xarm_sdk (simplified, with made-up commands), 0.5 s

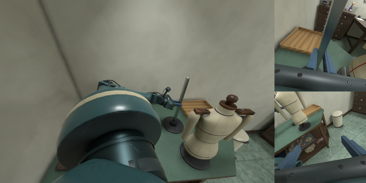R 320 -315 987, 57 71 -42, 75 -66 -9, 110. L 500 485 952, 93 -16 -34, -17 -99 0, 15. Base. Head 72 33. Camera 57 85 1394, 26 80 -54, 95 -30 0
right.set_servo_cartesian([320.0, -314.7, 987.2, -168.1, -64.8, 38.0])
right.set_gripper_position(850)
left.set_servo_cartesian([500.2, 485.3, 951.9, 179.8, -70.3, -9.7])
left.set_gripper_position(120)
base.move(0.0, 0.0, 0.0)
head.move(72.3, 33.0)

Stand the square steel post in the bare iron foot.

right.set_servo_cartesian([319.8, -314.8, 987.2, -168.1, -64.8, 38.0])
left.set_servo_cartesian([500.2, 485.3, 939.7, 178.9, -70.4, -8.9])
left.set_gripper_position(0)
base.move(0.1, 0.0, 0.0)
